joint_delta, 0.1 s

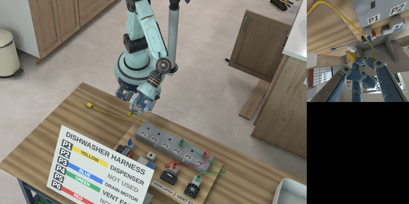R joints -50 7 114 -77 53 66, 451 267 169, 77 -16 -62, 58 60 55, 13, tips 0 28 102, 7 -2 141, -7 -2 141. Torso joints 152. Base. Camera 1374 736 1333, -64 -26 -72, -46 88 9

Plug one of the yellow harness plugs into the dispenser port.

R490561433453477698508t500500500i480497487m520498487 B500500500
